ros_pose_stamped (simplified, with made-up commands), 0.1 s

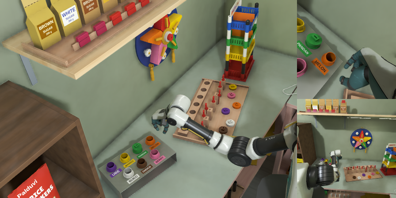R 625 -331 117, 2 0 -100, 97 -26 2, 11, tips 15 28 124, 15 66 125, 7 43 74, -10 40 66, -22 39 60. Base. Camera 176 679 1250, 33 -69 -65, -93 -35 -10
pose: {position: {x: 0.6253, y: -0.3312, z: 0.1168}, orientation: {x: 0.793, y: 0.609, z: 0.008, w: 0.005}}
gripper: {position: 0.0113}
thumb: {thumb_x: 0.0146, thumb_y: 0.0283, thumb_z: 0.1243}
index: {index_x: 0.0155, index_y: 0.0660, index_z: 0.1249}
middle: {middle_x: 0.0066, middle_y: 0.0432, middle_z: 0.0738}
ring: {ring_x: -0.0103, ring_y: 0.0404, ring_z: 0.0657}
little: {little_x: -0.0215, little_y: 0.0391, little_z: 0.0596}
base: {forward: 0.0000, left: 0.0000, turn_left: 0.000}

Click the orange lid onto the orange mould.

pose: {position: {x: 0.6254, y: -0.3304, z: 0.1170}, orientation: {x: 0.794, y: 0.608, z: 0.008, w: 0.005}}
gripper: {position: 0.0115}
thumb: {thumb_x: 0.0147, thumb_y: 0.0283, thumb_z: 0.1243}
index: {index_x: 0.0154, index_y: 0.0657, index_z: 0.1248}
middle: {middle_x: 0.0061, middle_y: 0.0435, middle_z: 0.0737}
ring: {ring_x: -0.0103, ring_y: 0.0404, ring_z: 0.0652}
little: {little_x: -0.0214, little_y: 0.0386, little_z: 0.0600}
base: {forward: 0.0000, left: -0.0054, turn_left: -0.022}
